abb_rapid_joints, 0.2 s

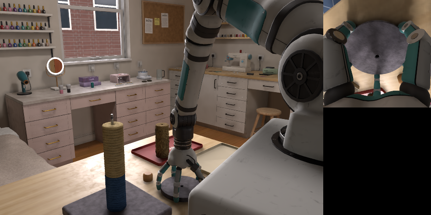R joints 35 60 98 2 23 -37, 476 -275 16, 1 0 -100, 100 2 1, 142, tips 0 -81 147, 75 -24 147, 46 64 147, -46 63 147, -73 -24 147. Torso joints 803. Camera 22 453 519, 58 -78 -25, -80 -60 -1
MoveAbsJ [34.7,59.7,97.7,1.7,23.2,-37.3], vmax, fine, tool0;
g_MoveTo 142.2;
Set_thumb [0.0,-80.6,147.1];
Set_index [74.6,-24.3,146.9];
Set_middle [46.5,63.7,146.8];
Set_ring [-46.0,62.9,147.0];
Set_little [-73.4,-23.9,146.8];
Set_torso [803.2];

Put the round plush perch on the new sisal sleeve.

MoveAbsJ [34.7,57.8,98.9,1.8,23.9,-37.4], vmax, fine, tool0;
g_MoveTo 127.2;
Set_thumb [0.0,-62.4,149.7];
Set_index [48.3,-15.5,148.6];
Set_middle [29.7,40.7,148.6];
Set_ring [-29.2,40.7,148.6];
Set_little [-46.0,-15.0,148.2];
